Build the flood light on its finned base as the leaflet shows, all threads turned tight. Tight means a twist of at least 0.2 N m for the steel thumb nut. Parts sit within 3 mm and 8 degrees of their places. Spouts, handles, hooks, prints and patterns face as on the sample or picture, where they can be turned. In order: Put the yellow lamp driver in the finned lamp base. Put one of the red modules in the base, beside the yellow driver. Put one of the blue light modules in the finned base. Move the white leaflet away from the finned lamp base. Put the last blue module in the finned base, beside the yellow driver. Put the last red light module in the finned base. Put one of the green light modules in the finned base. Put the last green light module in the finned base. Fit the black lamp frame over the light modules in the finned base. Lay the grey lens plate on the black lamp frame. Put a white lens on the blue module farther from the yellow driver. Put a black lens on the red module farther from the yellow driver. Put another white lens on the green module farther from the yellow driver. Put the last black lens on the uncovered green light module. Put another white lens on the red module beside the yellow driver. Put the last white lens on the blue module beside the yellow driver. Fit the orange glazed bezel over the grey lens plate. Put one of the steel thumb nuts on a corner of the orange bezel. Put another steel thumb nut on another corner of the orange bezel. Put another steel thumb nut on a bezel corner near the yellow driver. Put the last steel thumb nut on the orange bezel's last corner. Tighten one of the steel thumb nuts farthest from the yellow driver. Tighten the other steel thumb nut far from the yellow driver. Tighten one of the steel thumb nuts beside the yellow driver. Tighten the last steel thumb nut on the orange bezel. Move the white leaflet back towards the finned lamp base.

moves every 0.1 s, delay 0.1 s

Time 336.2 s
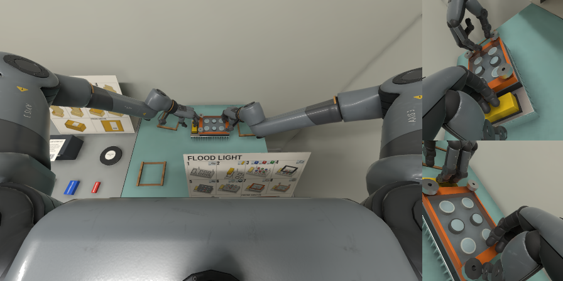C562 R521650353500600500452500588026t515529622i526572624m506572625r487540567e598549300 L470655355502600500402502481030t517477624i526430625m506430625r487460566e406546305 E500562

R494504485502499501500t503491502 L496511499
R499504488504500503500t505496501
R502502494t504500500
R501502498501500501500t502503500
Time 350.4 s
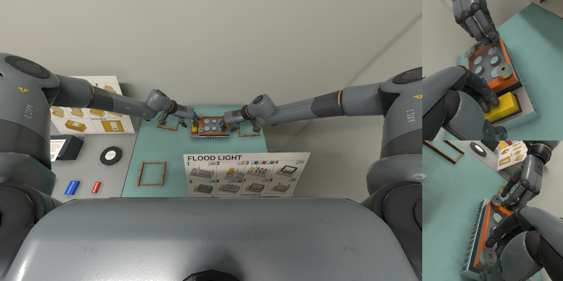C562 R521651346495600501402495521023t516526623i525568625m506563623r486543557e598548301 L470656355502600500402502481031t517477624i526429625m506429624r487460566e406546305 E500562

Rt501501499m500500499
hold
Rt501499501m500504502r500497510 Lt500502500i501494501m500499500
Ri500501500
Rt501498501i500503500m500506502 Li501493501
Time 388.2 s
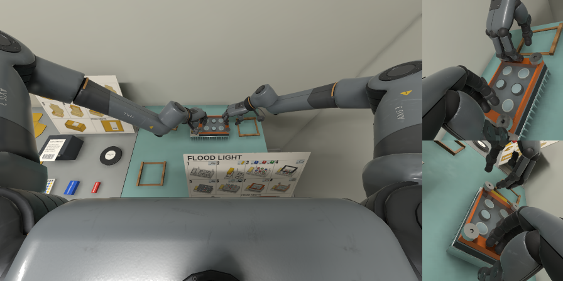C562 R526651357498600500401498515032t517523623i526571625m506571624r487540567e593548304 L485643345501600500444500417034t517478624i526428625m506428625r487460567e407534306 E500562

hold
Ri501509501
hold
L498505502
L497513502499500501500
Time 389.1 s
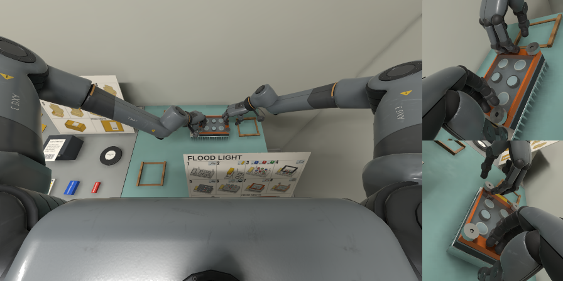C562 R526651357498600500401498515032t517523623i526571624m506571624r487540567e594548304 L484649345500600500444499417034t517478624i526428625m506428625r487460567e407539306 E500562

L500507502
Ri501508502 L500504502
L500502502
hold
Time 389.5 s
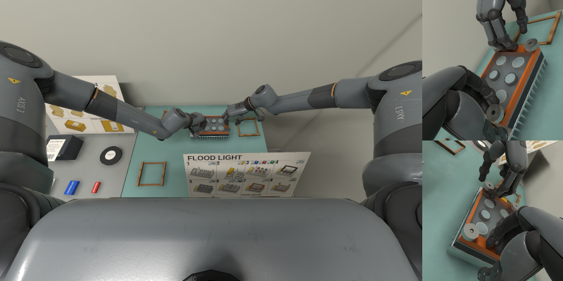C562 R526651357498600500401498515032t517523623i526571624m506571624r487540567e594548304 L484652345500600500444500417034t517478624i526428625m506428625r487460567e407541306 E500562

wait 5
L500502502
L500503502
hold
hold
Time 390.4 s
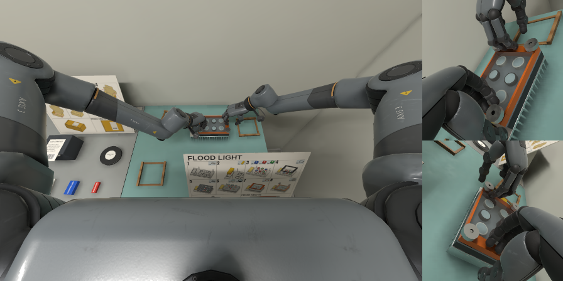C562 R526651357498600500401498515032t517523623i526571625m506571624r487540567e594548304 L484652345500600500444500417034t517478624i526428625m506428625r487460567e407542306 E500562

L505499506
L508496511m500499500
L503496514e505494503
L496498516e502496501
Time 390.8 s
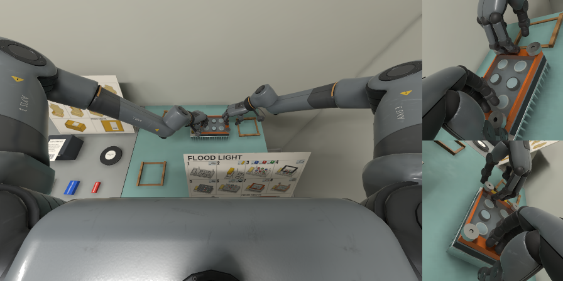C562 R526651357498600500401498515032t517523623i526570625m506571624r487540567e594548304 L486651347500600500444499417037t517481624i526428625m506428625r487460567e409541307 E500562

L498500518500499499500e504499502
L504501519t500494500
L511501515t501492499
L516500509t502491499
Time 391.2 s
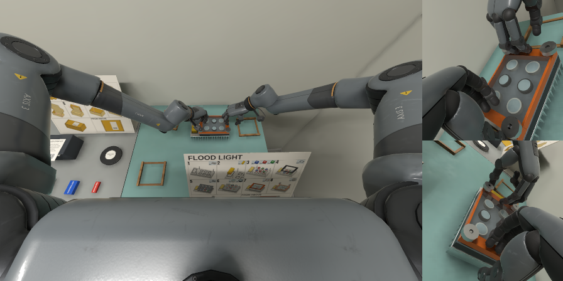C562 R526651357498600501401498515031t517523623i526570625m506571624r487540567e594548304 L486650354500600500444500417039t514484624i526428625m506428625r487460567e412540309 E500562

Ri501510502 L518500501t504491499
L517501493500500500500t506494500
L511502487t506499500
Ri501510501 L504502485t504503501
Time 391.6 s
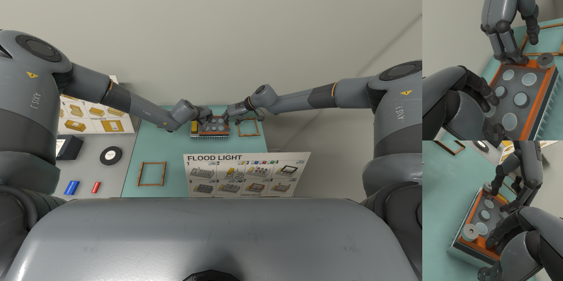C562 R526651357498600500401498515032t517523623i526571625m506571624r487540567e593548304 L492650353500600500444500417028t517472623i526428625m506428625r487460567e415540310 E500562

L495502487t502504501
L489502490t500506501e491497496
L485501496t499506501e490496495
Ri501508501 L483502503t497507501
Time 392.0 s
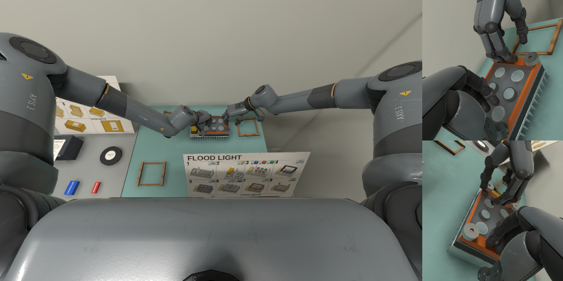C562 R526651357498600500401498515032t517523623i526572625m506571624r487540567e593549304 L490651347500600500444500417030t521474623i526428625m506428625r487460567e413541309 E500562

L484502510t495506500
L488501517t494503500
Ri501507501 L496501520t494499499
R501512499 L504501519t496495499
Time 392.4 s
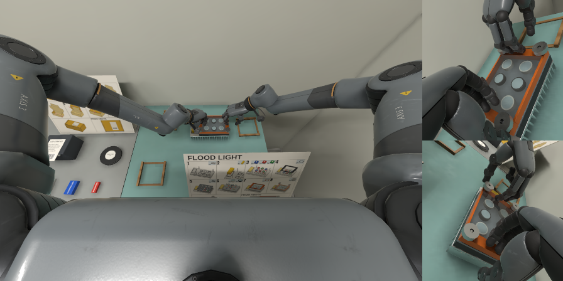C562 R526651357498600501401498515032t517523623i526571624m506571624r487540567e594548304 L485650350500600500444500417041t518485624i526428625m506428625r487460567e410540308 E500562

Ri501508502 L512501514t498494499
L516500509t501493500
L517500501t503492500
Ri501509502 L517501494t506493500
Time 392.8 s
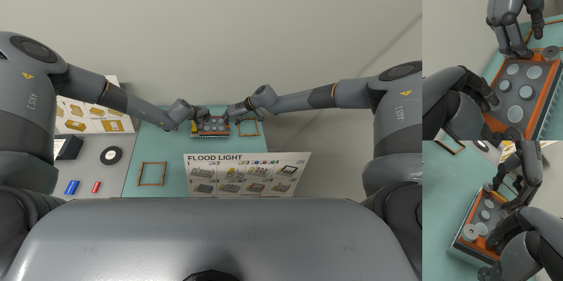C562 R526651357498600500401498515031t517523623i526570624m506571624r487540567e594548304 L489650355500600500444500417036t511480623i526428625m506428625r487460567e414540310 E500562

Ri501510502 L513502487t507497500
L505502484t507502501e500499500
L495503485t505505501
L488503489t502507501
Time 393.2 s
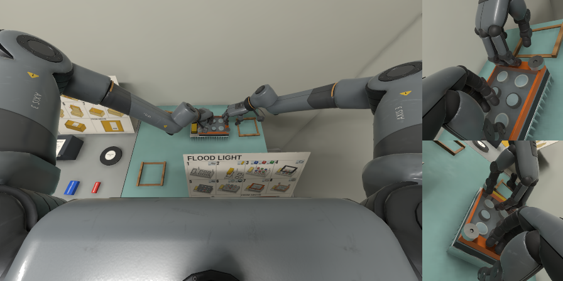C562 R526651357498600500401498515032t517523623i526571625m506571624r487540567e593549304 L492650350500600500444500417027t518471623i526428625m506428625r487460567e415541311 E500562

L484503495t500509501
L482503502t497510501
L483502510t495508501
R500512500 L487502516t494504501
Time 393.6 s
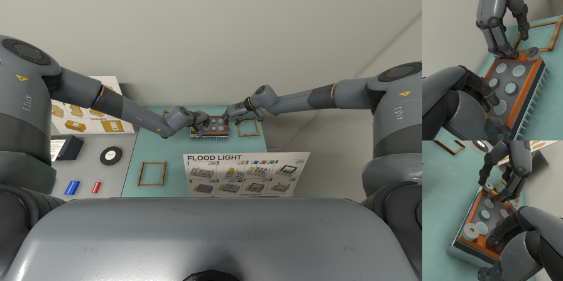C562 R526651357498600501401498516032t517523623i526572625m506571624r487540567e593549304 L487651347500600500444500417037t522481624i526428625m506428625r487460567e411541309 E500562

R501512500i501507502 L496501520t494500500
L504501519t496496500
Ri501509502 L511501514t498495499
R502512499 L515501509t501492499e515499507
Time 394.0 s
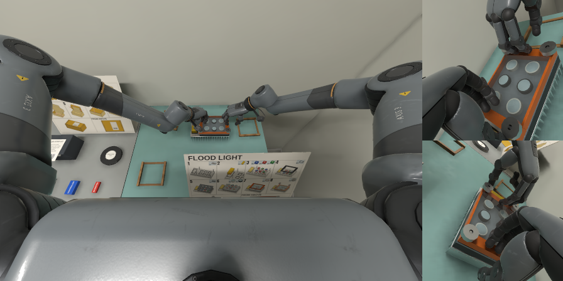C562 R526651357498600500401498515031t517523623i526569625m506571624r487540567e594549304 L486651354500600500444500417042t514486624i526428625m506428625r487460567e411541309 E500562

L517501502t503491499e513499506
R503512499i501511501 L517501494t506491500e512499505
L514501486t507495500e504500502
Ri501511501 L506502483t507501501e497502499
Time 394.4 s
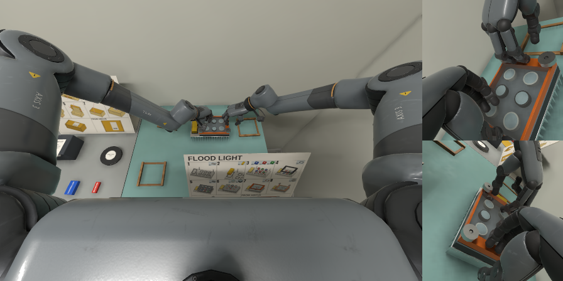C562 R526652356498600500401498515032t517523623i526570625m506571624r487540567e594549304 L492651353500600500444500417029t513473623i526428625m506428625r487460567e416541310 E500562

R501511499 L495503484t505504501e491502496
L488503489t503506501e489500495
Ri501507501 L483503495t501508501
L482503502t498509501
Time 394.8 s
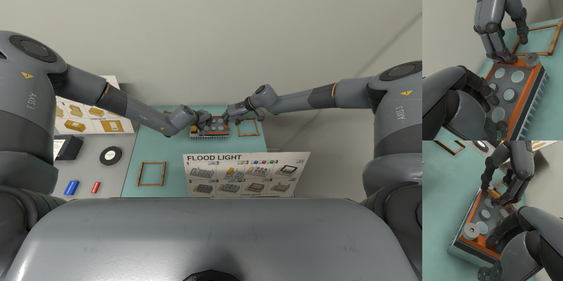C562 R526651357498600500401498515033t517523623i526572625m506571624r487540567e593548304 L490650347500600500444500417028t522472623i526428625m506428625r487460567e413540310 E500562

R500511500 L483503510t495509501
Ri501506502 L486502516t495505501
L494501519t494500500
R501512499 L504501519t495496500
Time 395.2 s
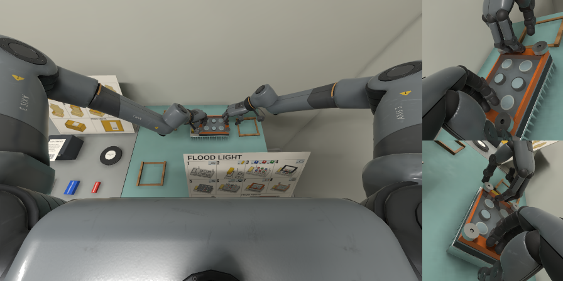C562 R526651357498600501401498515032t517523623i526571625m506571624r487540567e594548304 L485651350500600500444500417042t519486624i526428625m506428625r487460567e410540308 E500562

L512501515t497494499
L516501509t499492499
L518501501t502491499
L517501494t505492500e512499505
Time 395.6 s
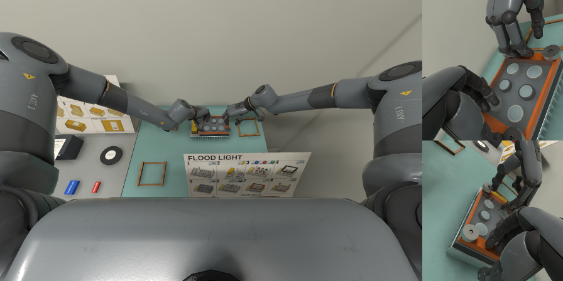C562 R526651357498600500401498515031t517523623i526569625m506571624r487540567e594548304 L489651355500600500444500417038t511482623i526428625m506428625r487460567e414541310 E500562

R503512499i501510501 L512502486t507496500e507497503
L505503483t506500501e499499500
Ri501510501 L496503484t505504501e490503496
R500511500 L488503488t503506501e486502494
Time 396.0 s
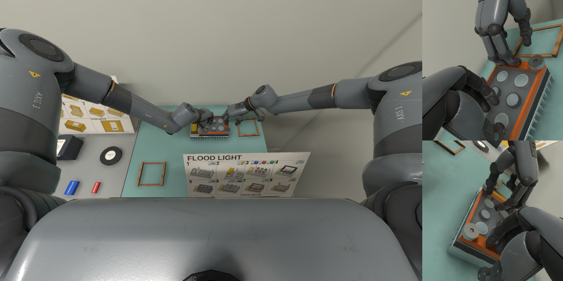C562 R526651357498600500401498515033t517523623i526572625m506571624r487540567e593549304 L493651350500600500444500417027t518471622i526428625m506428625r487460567e416540311 E500562

Ri501507501 L483503495t500508502e487499494
L481503500500500500500t498510501e485500493
Ri501507502 L483504499502500499500t495509501
Ri501506502 L487504496504500497500t494506500
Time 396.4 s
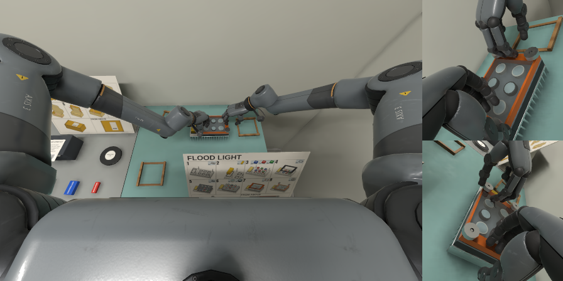C562 R526651357498600501401498515033t517523623i526572624m506571624r487540567e593549304 L487651347501600501444501417035t522479624i526428625m506428625r487460567e411541309 E500562

L493503496t495502500
R501512499 L498502500501500499500t498498500
L501501502
Lt500497500
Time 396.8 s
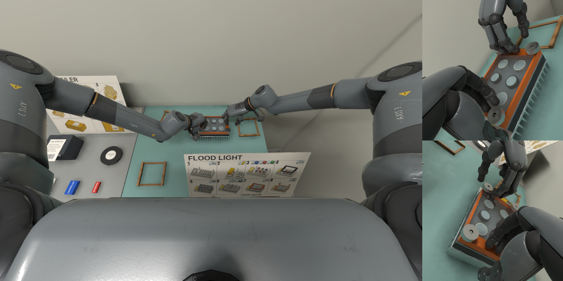C562 R526651357498600501401498515031t517523623i526569625m506571624r487540567e594549304 L485652345503600504444506417037t516481624i526428625m506428625r487460567e406544305 E500562

L501501503
L503501506497500502500
Ri501509501 L504499510495500503500
L500499514
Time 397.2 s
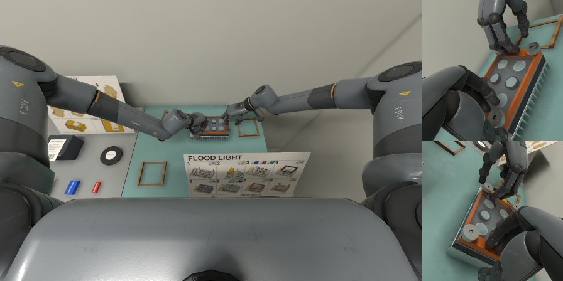C562 R526651357498600501401498515031t517523623i526569625m506571624r487540567e594549304 L486652346502600502444502417035t517479624i526428625m506428625r487460567e407543306 E500562

Ri501510501 L496500517499500501500
L497500520t500496499
L503500520t500494499
L512501515t501492499
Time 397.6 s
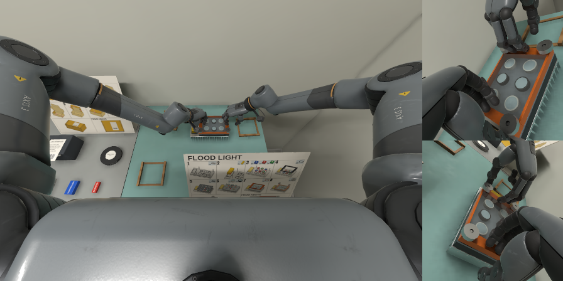C562 R526651357498600501401498516032t517523623i526570624m506571624r487540567e594549304 L485651353500600500444500417039t516483624i526428625m506428625r487460567e410541308 E500562

R502511499 L518501509t502492499e517498508
Ri501510502 L519501500
L516502492t504497500
L510502487t503500500
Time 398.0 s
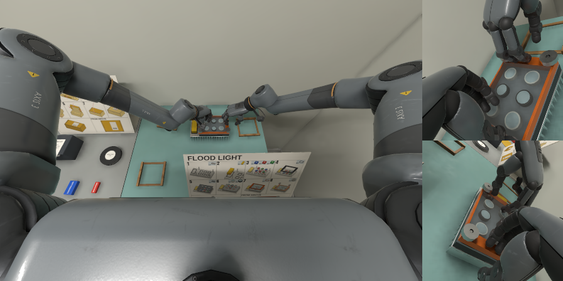C562 R526651357498600500401498515032t517523623i526571624m506571624r487540567e593548304 L491651354500600500444500417031t516475623i526428625m506428625r487460567e416540311 E500562

L503502485
L495501487t500503501
L489502489t498505501
L484502496
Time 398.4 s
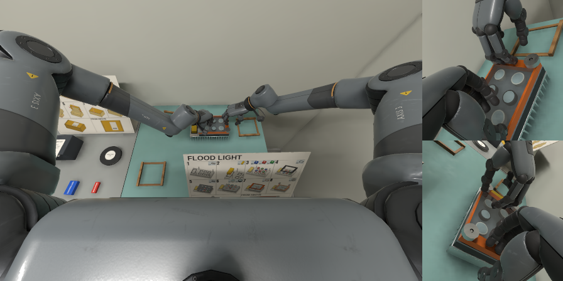C562 R526651357498600500401498515032t517523623i526571624m506571624r487540567e593548304 L492651348500600500444500417031t519475623i526428625m506428625r487460567e415541310 E500562

L482502501t497506501
L484503500502500499500t496505500
Ri501507502 L489503498504500497500t495502500
L495502498t497500500
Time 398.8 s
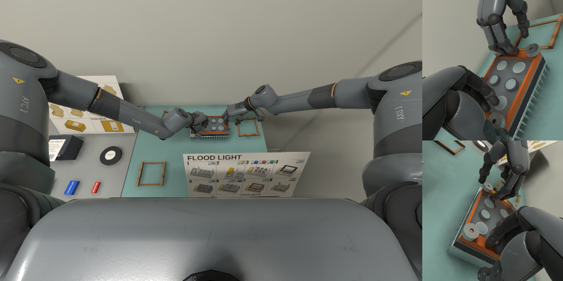C562 R526651357498600501401498515032t517523623i526571625m506571624r487540567e594548304 L486651346501600502444503417036t517481624i526428625m506428625r487460567e409542307 E500562

Lt500498500
hold
hold
L500502502500481500500t501498500i500501500m500501500e510502506
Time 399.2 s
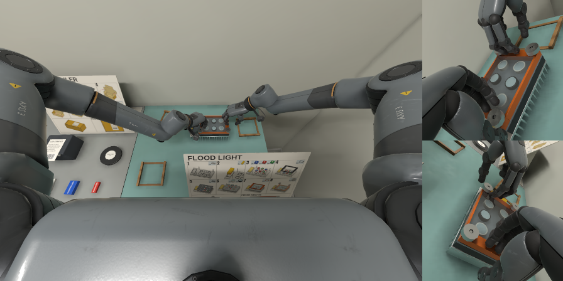C562 R526651357498600501401498515032t517523623i526570625m506571624r487540567e593548304 L485651345503600504444505417035t516479624i526428625m506428625r487460567e405544305 E500562

L499502502501465500500
Ri501509501 L500502500501474500500
hold
Ri501509501
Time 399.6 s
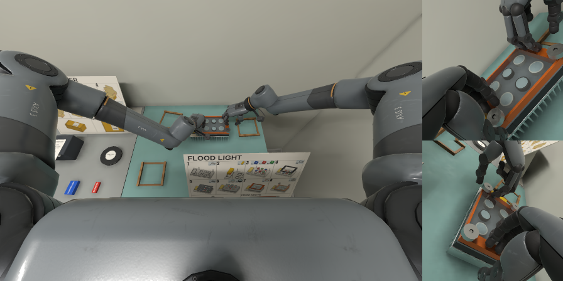C562 R526651357498600500401498515032t517523623i526571625m506571624r487540567e593549304 L485652345502600506475506403033t517478624i526429625m506428625r487460567e409547307 E500562

hold
L499501502t500496500i500503500m500504500
L499501502t500494500i499505500m500506500
L499501502i499505500
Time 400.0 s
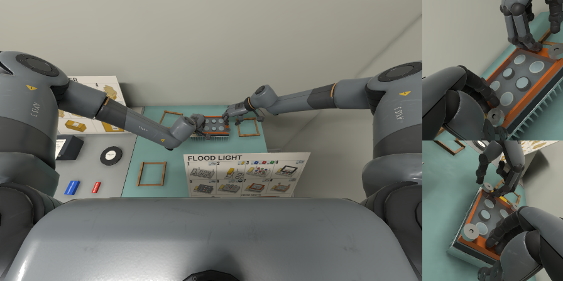C562 R526651357498600500401498515032t517523623i526570625m506571624r487540567e594549304 L485652345501600506475506403030t517476624i526430625m506430625r487460567e410547307 E500562

L499501502t500495500i499506500m500506500
Lt500500499i499506500m500506500
Li500503500m500506500
Lt501492498i500504499m500503498
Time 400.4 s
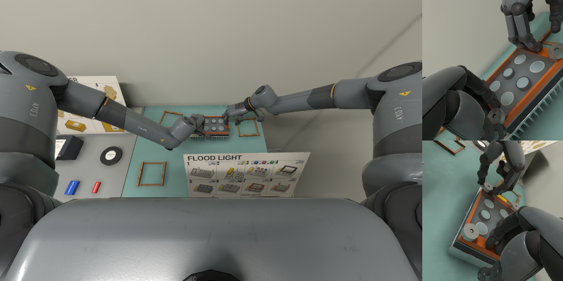C562 R526651357498600501401498515032t517523623i526571625m506571624r487540567e594549304 L485652345501600506475506403021t517474624i525435625m506437625r487460567e409547307 E500562

L499502502499500500500t502478494i499508497m500507496r500500498
Lt504467489i499514495m500512494r500500497
Lt504466487i499516494m500514493
L500501502500501500500i499517494r500500497
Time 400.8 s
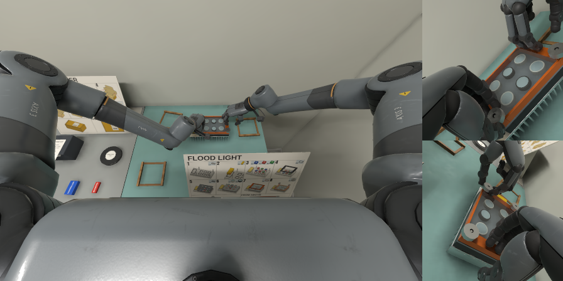C562 R526651357498600501401498515032t517523623i526571625m506571624r487540567e594549304 L485652345501600505475505403018t516471623i525436625m506437624r487459565e409547307 E500562

L500501503500508500500t504471489i499516495m500513494r500500497e499495500
L500501503500515500500t504478492i499512496m500510496
L500500502500518500500t506475491i499514495m500509496r500500497
L500500502500519500500t506476491
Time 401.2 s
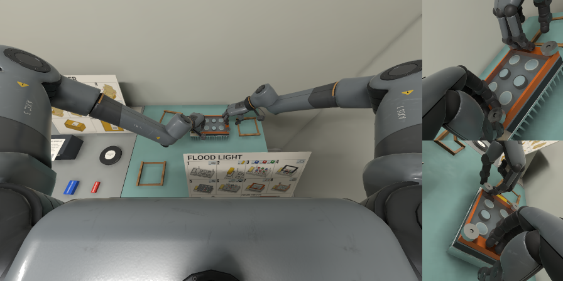C562 R526650357498600501401498515032t517523623i526571625m506571624r487540567e594548304 L485651345502600505461506408016t515470623i525436625m506439624r487459561e408544307 E500562

L501501502499519500500t505478493i499514496m500507497r500500497
L501501502499519500500r500499497
L501500502500519500500
L501501501500519500500i499514495
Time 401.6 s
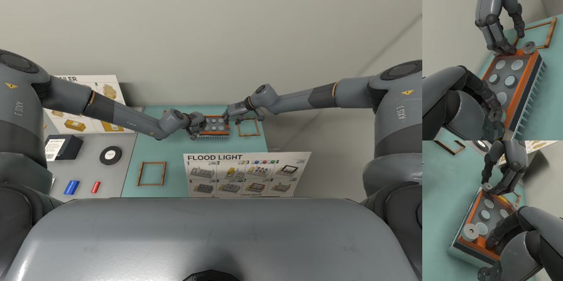C562 R526650357498600500401498515032t517523623i526570625m506571624r487540567e594548304 L484651345503600504436505423016t517470623i525435625m506439624r487459558e405544305 E500562

L500501502499519500500r500499499
Ri501509501 L500501502499518500500
L500501501500518500500r500499499
L500501501500519500500
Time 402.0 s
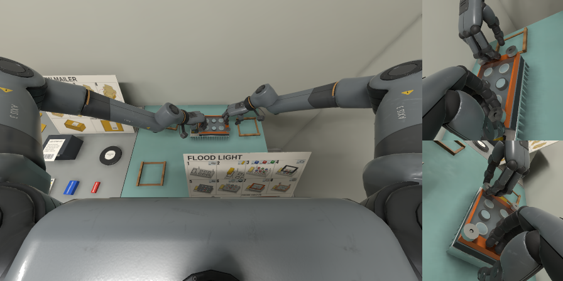C562 R526650357498600500401498515032t517523623i526571624m506571624r487540567e594548304 L484651345504600503417505444016t517470623i525435625m506439624r486458557e402545303 E500562

L500500501499519500500
L500501501499519500500
L500501501500519500500t503477492i499516495m500508497
Ri501508502 L500500501500519500500t503478492i499515495m500507497
